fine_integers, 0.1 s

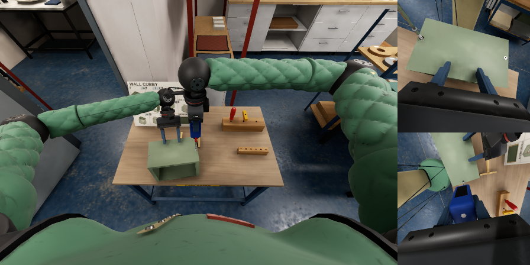R 493 13 408, 0 0 -100, 100 5 0, 42. L 538 135 215, -64 -9 -76, -14 99 0, 60. Base. Head 0 54. Camera 132 1 861, 58 0 -82, 0 -100 0
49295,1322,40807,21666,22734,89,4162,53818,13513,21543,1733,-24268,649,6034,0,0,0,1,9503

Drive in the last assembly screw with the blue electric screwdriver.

49416,1310,39999,21757,22630,60,148,53494,13508,20440,1735,-24350,644,6036,1,7,5,-1,9501
